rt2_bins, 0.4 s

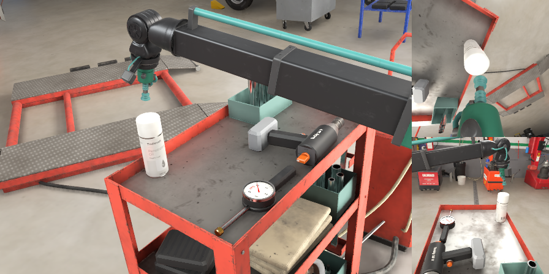R 654 723 1041, 14 16 -98, 19 96 19, 40. Camera -344 645 1468, 87 -6 -49, -12 -99 -9

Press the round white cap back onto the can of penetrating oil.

0 116 113 162 160 101 126 0
